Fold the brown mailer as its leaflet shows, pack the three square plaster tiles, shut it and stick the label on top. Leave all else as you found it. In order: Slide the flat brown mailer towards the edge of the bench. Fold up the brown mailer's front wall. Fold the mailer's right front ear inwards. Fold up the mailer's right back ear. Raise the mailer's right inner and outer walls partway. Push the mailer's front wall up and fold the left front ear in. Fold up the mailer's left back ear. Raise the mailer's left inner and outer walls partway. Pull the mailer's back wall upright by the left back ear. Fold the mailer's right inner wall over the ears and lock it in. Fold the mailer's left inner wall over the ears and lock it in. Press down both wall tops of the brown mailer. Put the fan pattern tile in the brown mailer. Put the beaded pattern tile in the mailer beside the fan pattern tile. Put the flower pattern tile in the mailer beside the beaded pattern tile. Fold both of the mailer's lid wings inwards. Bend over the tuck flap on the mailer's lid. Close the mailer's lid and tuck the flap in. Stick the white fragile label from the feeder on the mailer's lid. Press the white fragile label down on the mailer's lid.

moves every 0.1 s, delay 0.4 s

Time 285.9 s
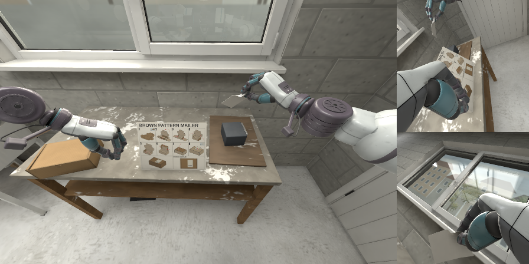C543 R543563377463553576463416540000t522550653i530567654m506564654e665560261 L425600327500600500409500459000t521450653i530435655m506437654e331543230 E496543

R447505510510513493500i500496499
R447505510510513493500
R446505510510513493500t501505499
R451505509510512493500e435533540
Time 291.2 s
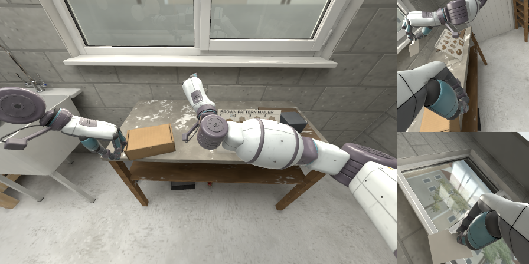C543 R498566387509529595457415530000t522550653i530566655m506563654e618589307 L425600327500600500409500459000t521450653i530435655m506437654e331543229 E496543

B493535500
B493534500
B493533500
B494531500
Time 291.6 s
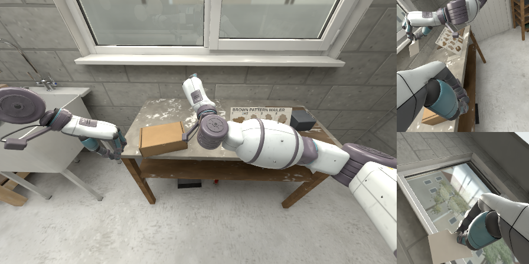C543 R498566387509529595457415530000t522550653i530566655m506563654e618589307 L425600327500600500409500459000t521450652i530435655m506437654e331543229 E496543

B495528500
B495526500
B495525500
B495523500
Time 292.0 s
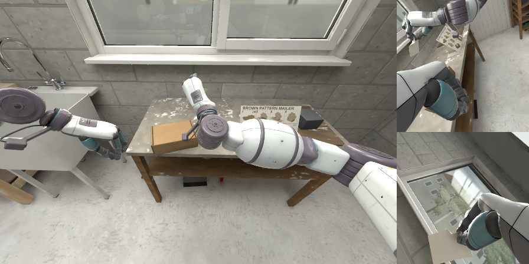C543 R498566387509529595457415530000t522550653i530566655m506563654e618589308 L425600327500600500409500459000t521450652i530435655m506437654e331543229 E496543

B496521500
B496518500
Lt501498500 B497516500
B497513500
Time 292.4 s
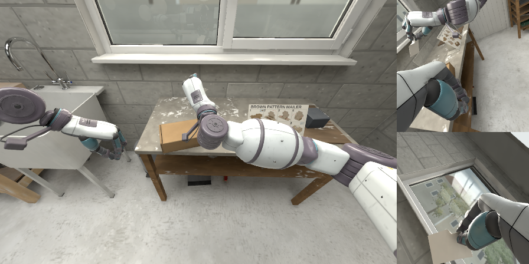C543 R498566387509529595457415530000t522550653i530566655m506563654e618589307 L425600327500600500409500459000t521450652i530435655m506437654e331543229 E496543

B498511500
B498509500
B499506500
B499504500
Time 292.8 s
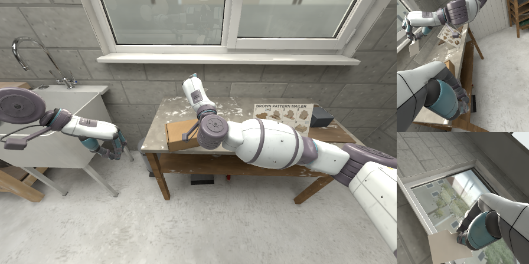C543 R498566387509529595457415530000t522550653i530566655m506563654e618589307 L425600327500600500409500459000t521450653i530435655m506437654e331543229 E496543

hold
Lt501497499i500503499
hold
hold
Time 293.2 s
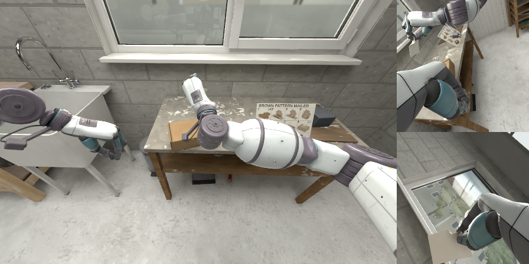C543 R498566387509529595457415530000t522550653i530566655m506563654e618589308 L425600327500600500409500459000t521450653i530435655m506437654e332543229 E496543

Lt501498499i500502499
hold
hold
hold
R496518501 L512503519
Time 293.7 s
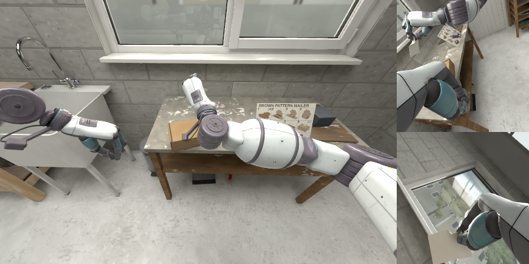C543 R498566387509529595457415530000t522550653i530566655m506563654e618589307 L425600327500600500409500459000t521450652i530435654m506437654e331543229 E496543

R491537503 L523506539
R489550506t501505498i499496498 L531508550500499500500
R490548507e490521494 L531508551e519504556
R490546504e490519494 L530506549e521503554
R489544502e489519494 L529505547t501497500e524503552
R490545502t501504499m500499500e489520493 L529506547501499500500e526505550
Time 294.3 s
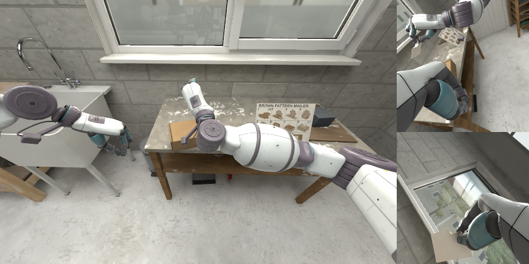C543 R495575388509529595457415530000t522550653i530566655m506563654e615596306 L430602337500600500409500458000t521450652i530435654m506437654e335545245 E496543

R491543503e490518494 L530507549e528505548
R495539502e492515493 L530508550501499500500i499503499e530505546
R498532499t501505499e496512493 L530507549501499500500t500498499e532505544
R501526492e500510492 L530507548e534505542
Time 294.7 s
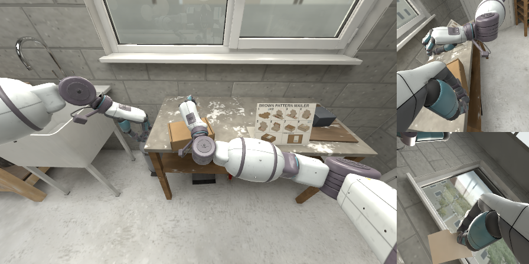C543 R491594390509529595457415530000t522550653i530566654m506563654e610604303 L443604356500600499409500458000t521450653i530435654m506437654e344547267 E496543

R503521487e503509491 L530507548i500503499e536506541
R504518487e504507491 L529506549501499500500e538505539
R503517490 L529507549e540505537
R502515493 L530507549502499500500e542506535
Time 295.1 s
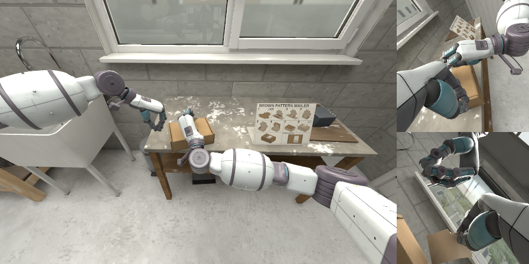C543 R489609390509529595457415530000t522550653i530566654m506563654e608609300 L455607376500600499410500457000t521450653i530435654m506437654e358549285 E496543

R501514494 L528507545e542505533
R501508496 L518504529e527503520
L507501512
hold
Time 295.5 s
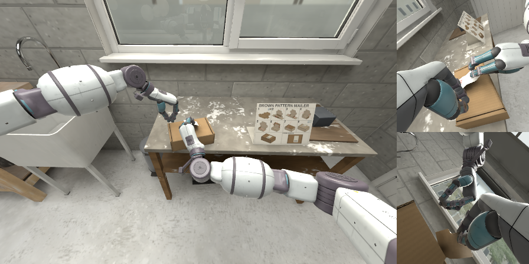C543 R490617385509529595457415530000t522551653i530566654m506563654e610612297 L466610397500600499410500456000t521450653i530435654m506437654e374551302 E496543

L499499499501499500500
hold
hold
hold
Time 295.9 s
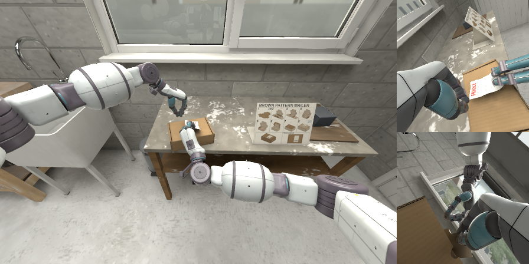C543 R491619383509529595457415530000t522551653i530566654m506563654e610613296 L473611407500600500410500456000t521450653i530435654m506437654e381552307 E496543

hold
hold
R501499499
hold
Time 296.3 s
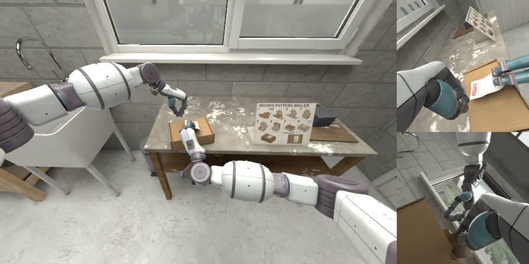C543 R491619383509529595457415530000t522551653i530566654m506563654e610613296 L473611407500600500411500455000t521450653i530435654m506437654e381552307 E496543

hold
hold
R500498501500499500500 L508502498
R500496502500497500500 L516504496
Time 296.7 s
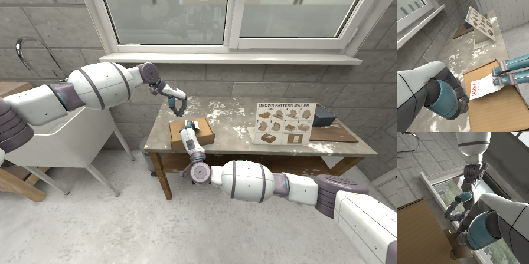C543 R491619383509529595457415530000t522551653i530566654m506563654e610613296 L473611407500600500411500455000t521450653i530435654m506437654e381552307 E496543

R501496503500495500500 L521505494
R502499503500494500500 L520505495
R501501502500494500500 L520505495
R500503501 L520505495
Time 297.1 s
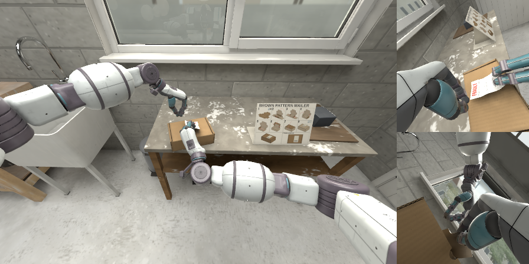C543 R491619384508529595457415530000t522551653i530566654m506563654e611612296 L475612406500600500411500455000t521450653i530435654m506437654e383552308 E496543

R500503501500498500500 L520505495500499500500e508498505
R500503500 L518505495e507497504
L512503497
hold
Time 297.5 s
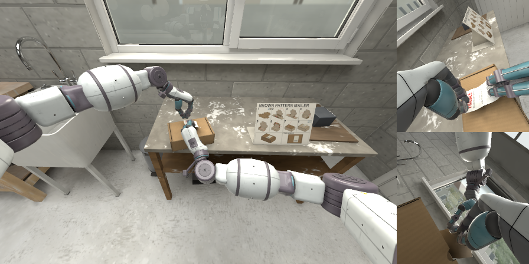C543 R491618385501529596455415526000t522551653i530566654m506563654e614610296 L483614404500600500411500455000t521450653i530435654m506437654e386553310 E496543

hold
hold
L499510501
L500519501
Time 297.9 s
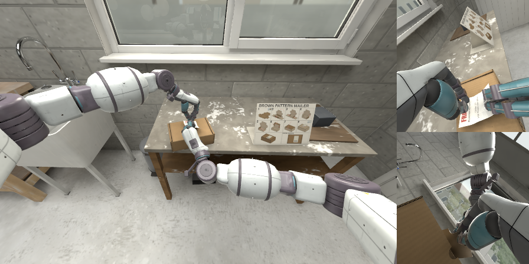C543 R491620385500529596454415526000t522551653i530566654m506563654e614610296 L489616403500600500411500454000t521450653i530435654m506437654e388553311 E496543

L500523501
L500518501
L499514500
L500510500
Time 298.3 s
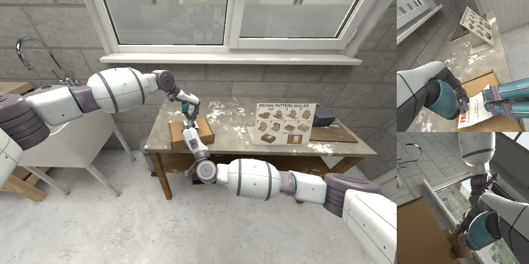C543 R491620385500529596454415526000t522551653i530566654m506563654e615610296 L489618403500600500411500454000t521450653i530435654m506437654e388555311 E496543

Ri500497499m500497498 L499509499t501493498i500505498m500501499
Lt503480493i499514495m500505497
Rt500506498i500497499m500496498 Lt504469486i499521490m501509495
Lt505469486
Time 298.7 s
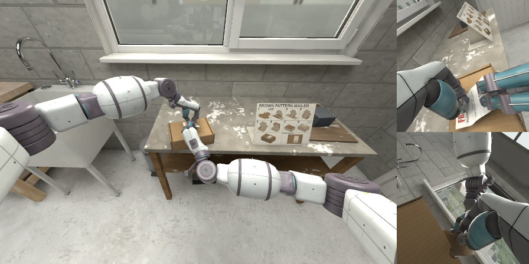C543 R491620385500529596454415526000t522550653i530566654m506564655e615610296 L489624403500600500411500454000t521450653i530436654m506437654e389558311 E496543

Rt500505498m500497498 Li499521490
Rt500502500i500499500m500499500 L499509500t506471486e501500501
Rt500499500i500501500m500501500 L500510500
hold
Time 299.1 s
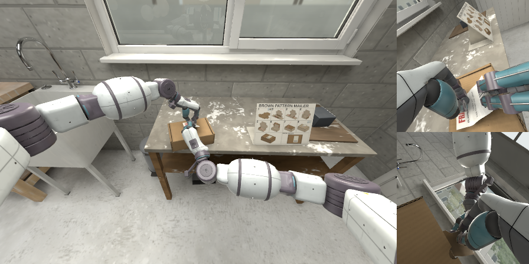C543 R491620385500529596454415526000t522550653i530566654m506564654e615610296 L489625403501600500411501454000t520447652i528437654m506439653e389559311 E496543

Rt500499500i500501500m500501500 L500510497
Rt500498500i500502500m500501500
Rt500496500i500503500m500503500
Rt499492500i500507500m500508500
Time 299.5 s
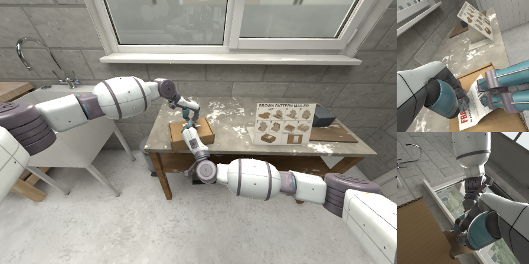C543 R491619385500529596454415526000t523549654i530567654m505565655e615610296 L489625404501600501411501454000t520446652i531437654m507439653e389558311 E496543

Rt499489499i500509500m500510499
Rt499489499i500506500
Rm500504500
Rt499495500
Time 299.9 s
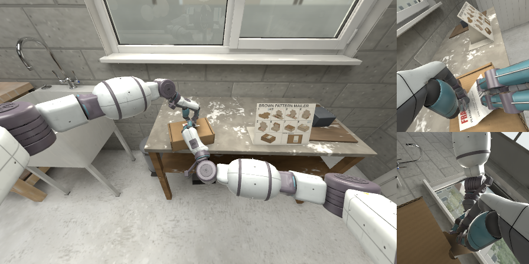C543 R491619385500529596454415526001t523547653i530569654m505567655e615610296 L489625404501600501411501454000t520446652i531437654m507439653e389558311 E496543

hold
Rt498499501
Rt499501501
R500501501t500504500
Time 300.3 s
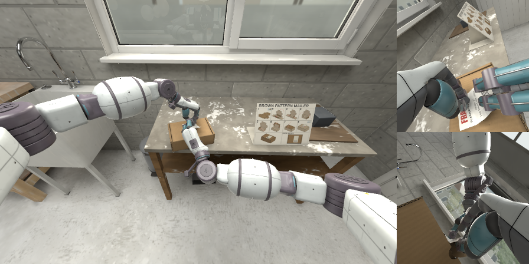C543 R491619385500529596454415526019t522536652i530576654m505576654e615610296 L489625404501600501411501454000t520446652i531437654m507439653e389558311 E496543

R500501502t501504500
Rt501503500
R500501501
hold
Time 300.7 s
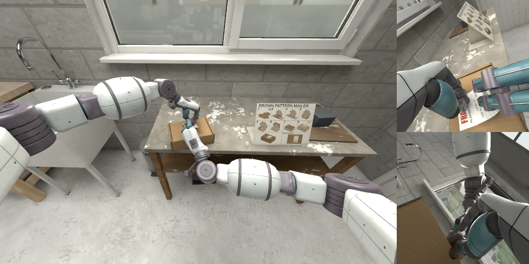C543 R491619385500529596454415526020t521536653i530576654m505577654e615610296 L489625404501600501411501454000t520446652i531437654m507439653e389558311 E496543

hold
R501501499
R502500496
R503500491
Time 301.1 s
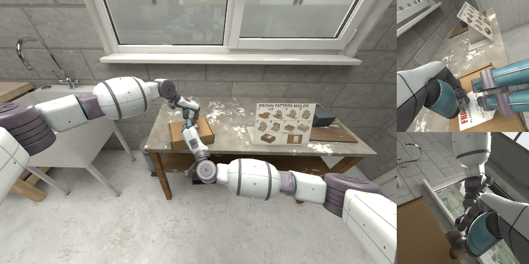C543 R491620385500529596454415526017t521539653i530576654m505577654e615610296 L489625404501600501411501454000t520446652i531437654m507439653e389558311 E496543

R503499487
R504499484
R505499481e508500494
R505500476e509501492
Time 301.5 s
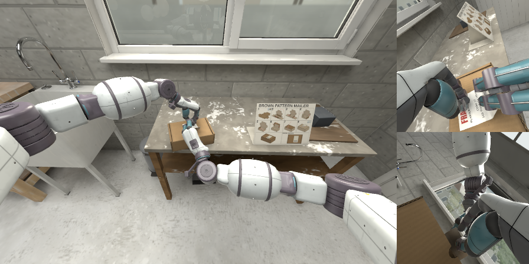C543 R491619384500529596454415526017t522539653i530576654m505577654e616610295 L489625404501600501411501454000t520446652i531437654m507439653e389558311 E496543

R505499473e509502491
R512494479e514497489
R523488489e522488489
R533482501e530479489
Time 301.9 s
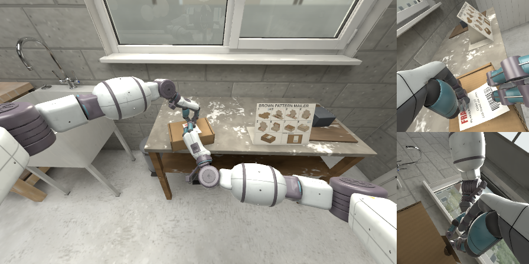C543 R493619376500529596454415526017t522539653i530576654m505577654e619610292 L489625404501600501411501454000t520446652i531437654m507439653e389558311 E496543

R538479508e533474489 L500509498
R540477513e534471488 L500502498
R540478513e533470487 L500495498499499501500
R541477513e531469485 L499488500499494501500
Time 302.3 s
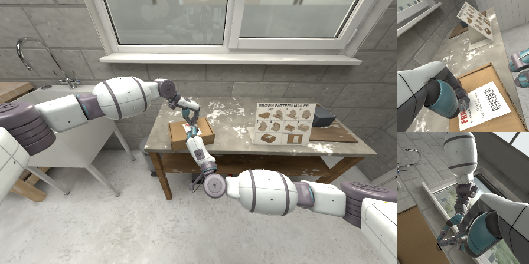C543 R500615368500529596454415526017t522539653i530576654m505577654e628606287 L489625404501600501411501454000t520446652i531437654m507439653e389558311 E496543

R538478511e528471485 L499484501498488501500
R524486506 L500488502497482502500
R509495502 L501496501496477502500
R501500501 L500498503496475502500e502481503
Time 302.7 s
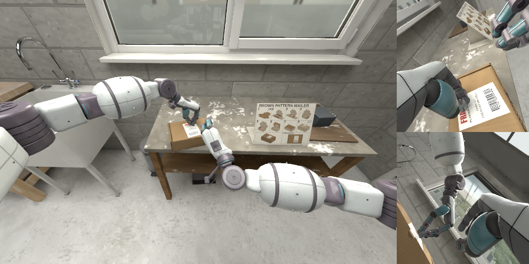C543 R516606373500529596454415526017t522539653i530576654m505577654e641593281 L489623403500600500412500453000t520446652i531437654m507439653e388556311 E496543

L499499503496474503500
L499499503496474503500t504478490i498516492m500505497
L500499502496475503500t503485494i499511495m499503499
L499500502496475503500t501493497i499506498m499500500e511488506
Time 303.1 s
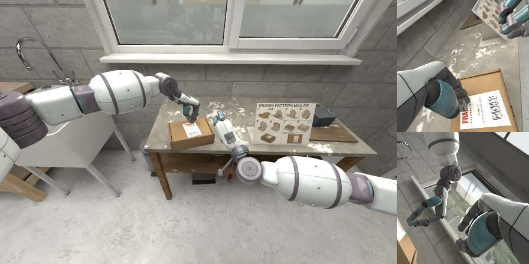C543 R525600375500529596454415526017t522539653i530576654m505577654e646589279 L489619403499600495428495430000t520446652i531437654m507439653e388549312 E496543

L499499502496474503500t500500499i499502500m499498501
L499499502496474503500t500503500i499500500m500497501
L499500502496474503500
L500499503496475503500e517492508
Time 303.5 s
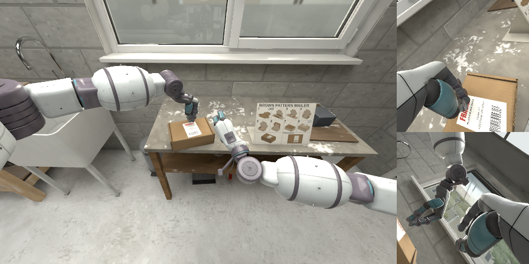C543 R525600375500529596454415526017t522539653i530576654m505577654e646589279 L488619404498599488458488410000t521446652i532436654m506438653e392543314 E496543

L499499502496476503500
L500500501498485502500t501494498i500504499m500502499
L500501500499494502500t503482493i499512495m501506497
Lt503478491i499514493m501508496
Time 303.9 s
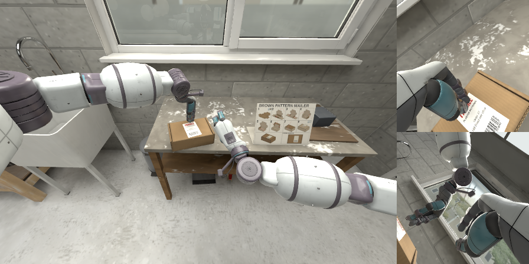C543 R525601375500529596454415526017t522539653i530576654m505577654e646589279 L488619405501598482494482402000t520450652i531436655m505436654e397541317 E496543

Lt502487495i499508496m500504498
Lt501496498i498502499m500501500
Lt500504501i498498501m500499501
Li499498501
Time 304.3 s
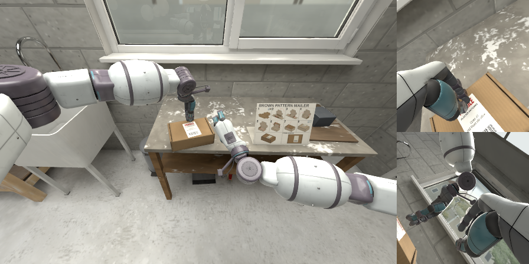C543 R525601375500529596454415526017t522539653i530576654m505577654e646589279 L488618405503598479513479403000t520447651i532438654m506437653e401540318 E496543

L501500499
hold
hold
Lt502489496i499508497m500504498
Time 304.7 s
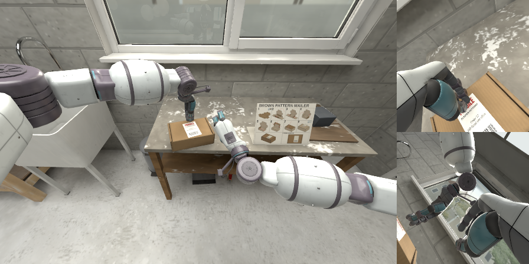C543 R525601375500529596454415526017t522539653i530576654m505577654e646589279 L488619405502598479513479403000t520449651i531436654m506437654e401540318 E496543

Lt503477490i499516493m501508496
Rt500496500i500505500m501504500 L500504498t504474488i499518491m501509495
Rt500492500i500508500m501508500 L500509495t502483493i498511495m501506497
Rt500490500i500511500m500510500 L500515494t501493497i495501499m500503498
Rt500489500i500511500m500511500 L500518496t500502500i496495502m500501499
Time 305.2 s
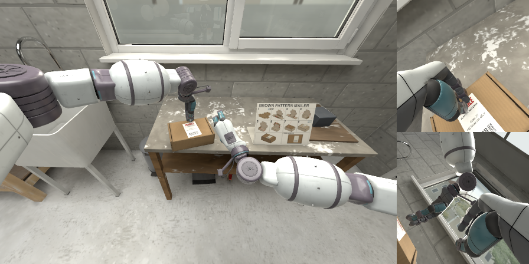C543 R525601375500529596454415526017t522539653i530576654m505577654e646589279 L488618405502598479513479403000t520448651i531437654m506438654e401540318 E496543

Rt500489500i500511500m500511500 L500517499t500509502i498494502m499499500e501506500
Rt500488500i500511500m500511500 L500512500t500509502i500496502m499499501
Rt500488500i500511500m500511500 L500505499
Rt500490500i500509500m500509500 L499497499i501494503
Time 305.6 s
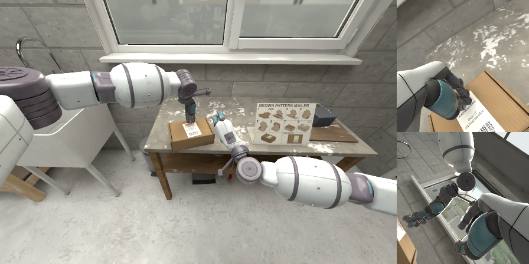C543 R525601375500529596454415526034t521531653i530585654m506585654e646589279 L488623403502598479513479403000t519442649i533439653m506437654e400543318 E496543

L502493494t500507502i502494502m500498501
L505492485
R500499500 L507498483t501496499i500503499m500501499
L503508490t503482494i498512495m501506497e498501499
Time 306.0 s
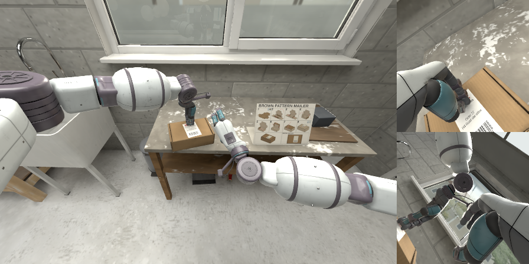C543 R525601375500529596454415526062t521517653i530599654m506599655e646589280 L488625404502598480513480403000t518446649i532439653m505437654e400543319 E496543

L501514497t505471488i497519491m501510495
L500512501t504476490i497515492
L500504500t503487495i496505498m501505498
L500494498t501497499i497498501m501501500
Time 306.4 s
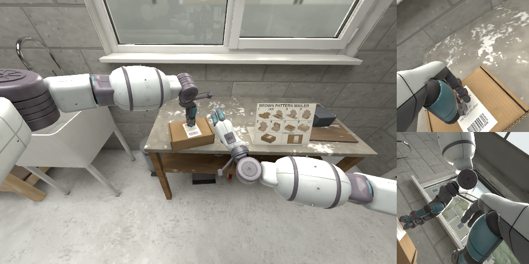C543 R525601375500529596454415526070t521513653i530603654m506603654e646589279 L490623398502598480513480403000t519449650i533436655m505436654e399542318 E496543

L502490493t500505501i497495502m500499501
L505491485t499511503i499494503m500498501
L506499483t499511503i500495502e496497498
L504509490i501495502m500498501e500502500
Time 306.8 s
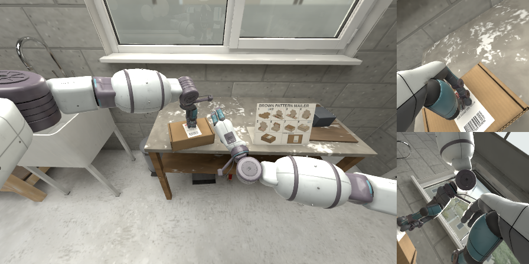C543 R525601375500529596454415526070t521513653i530603654m506603654e646589279 L490625398502598479513479403000t520440648i535443652m505438653e399542318 E496543

L502514498e502505501
L500513501t499510502i501495502
L500505499m499499501
L500497498
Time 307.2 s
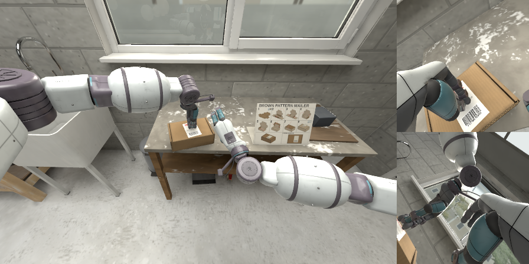C543 R525601375500529596454415526070t521513653i530603654m506603654e646589279 L492623393502598480513480403000t519442648i533439654m505437654e398541317 E496543

L502492493m500499501
L506492485t502488497i500505498m501504498
L507499483t504476491i498516492m502509495
L504509490t501511503i498498500m501499500e500502500
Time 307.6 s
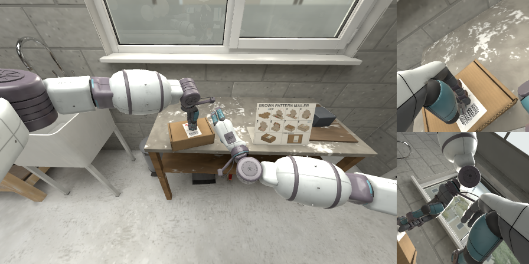C543 R525601375500529596454415526070t521513653i530603654m506603654e646589279 L492624393502598480513480403000t518451650i533438655m504435655e398541317 E496543

L501514498t501513504i498493502e501504500
L500512501t500511504m500498501e501504500
L499504500t501503502i499495502e500501500
L498495499i500495502e499497500
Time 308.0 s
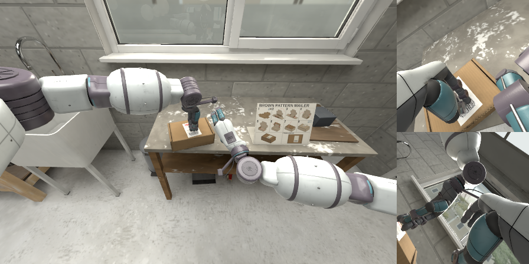C543 R525600375500529596454415526070t521513653i530603654m506603654e646589279 L494623388502598480513480403000t519443648i535442652m505437654e397541317 E496543

L500491494t501499501e498494499
L505491486t501498501e496494498
L507499483t501497501i499500500m501500500e498499499
L504510489t501496500e500505500
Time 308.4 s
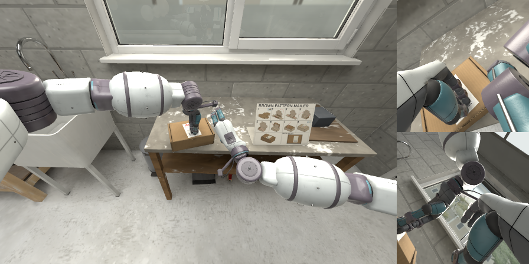C543 R525601375500529596454415526070t521513653i530603654m506603654e646589279 L495625388503598480512479403000t519456652i531438654m505436655e397541317 E496543

L501513498t501495500e500506500
L499512501t502490497i499508497m500504498e500506500
L499509500t503478492i499514494m501508496e500504500
Lt503484494i499509496m500506497
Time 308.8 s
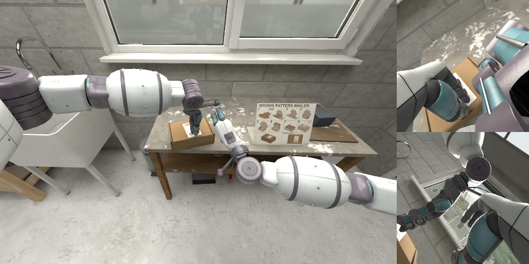C543 R525601375500529596454415526070t521513653i530603654m506603654e646589279 L496623382502598480512479403000t520454653i531434655m505435655e396541317 E496543

L500508498t501493497i500503498m500501499
Lt501500499i500498500m500498501
Lt501500499m500498501
hold
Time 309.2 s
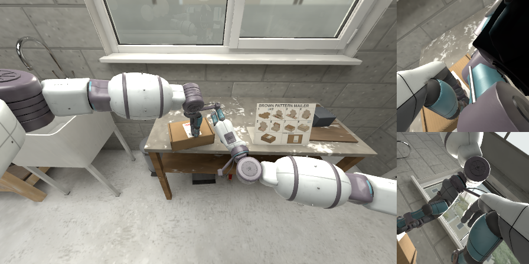C543 R525601375500529596454415526070t521513653i530603654m506603654e646589279 L496625383503598480513480403000t520449653i531439654m506439653e397542317 E496543

R503501496 L500501498t500505500i501492502m500494501
R507501490 L500491498t500520501i501481503m500485501
R510501485 L495475498500503500500t501532502i502465503m500463502
R511501484 L489461498501506499500t501531500i500467500m500470500e483479491
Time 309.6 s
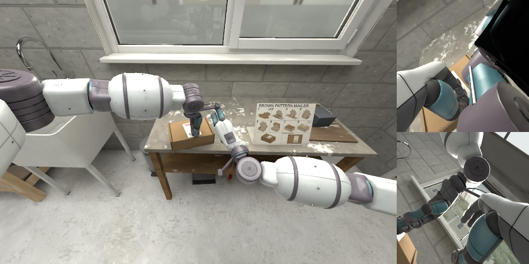C543 R525601375500529596454415526070t521513653i530603654m506603654e646589279 L496625383503598480513480403000t520452652i531438653m506437654e397542317 E496543

R511502483 L476463495503513499500i499477498e468480482
R509501483 L464475493504520498500t500509499m500491498e454487472
R509501484 L454485492504525497500t500503500m500494500
R509502485 L452488492504526497500i499499500m500496500
